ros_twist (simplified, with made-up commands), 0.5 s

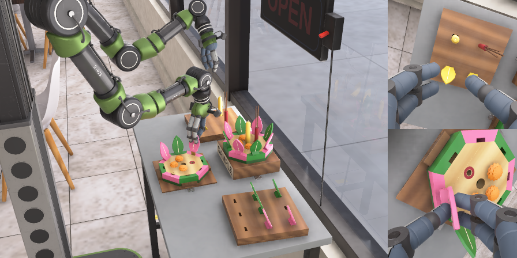R 479 22 100, -31 -32 -90, -62 -64 45, 0, tips 0 -8 145, 12 9 146, -12 9 147. L 621 294 264, 10 5 -99, 22 -98 -2, 28, tips 0 23 146, 12 -22 147, -12 -22 147. Base. Camera 159 -1406 986, 19 85 -50, 97 -24 -4

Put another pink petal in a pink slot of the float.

right_twist: {linear: {x: 0.001, y: 0.000, z: -0.025}, angular: {x: 0.00, y: 0.00, z: 0.00}}
right_gripper: {position: 0.000}
right_thumb: {thumb_x: 0.000, thumb_y: 0.000, thumb_z: 0.000}
right_index: {index_x: 0.000, index_y: 0.000, index_z: 0.000}
right_middle: {middle_x: 0.000, middle_y: 0.000, middle_z: 0.000}
left_twist: {linear: {x: 0.000, y: 0.000, z: 0.000}, angular: {x: 0.00, y: 0.00, z: 0.00}}
left_gripper: {position: 0.028}
left_thumb: {thumb_x: 0.000, thumb_y: 0.000, thumb_z: 0.000}
left_index: {index_x: 0.000, index_y: 0.000, index_z: 0.000}
left_middle: {middle_x: 0.000, middle_y: 0.000, middle_z: 0.000}
cmd_vel: {linear: {x: 0.000, y: 0.000}, angular: {z: 0.000}}
